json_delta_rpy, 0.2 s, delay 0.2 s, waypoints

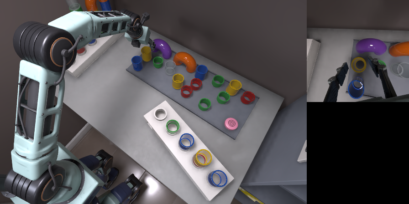R 710 171 115, 40 14 -90, 34 -94 0, 70. Base. Camera 223 -290 827, 32 29 -90, 60 -80 -5

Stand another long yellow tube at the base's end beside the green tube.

{"arm": {"position": {"x": -0.5, "y": -1.2, "z": 0.1}, "rotation": {"roll": 0.2, "pitch": -0.2, "yaw": 0.0}}, "base": {"forward": 0.0, "left": 0.3, "turn_left": 0.0}}
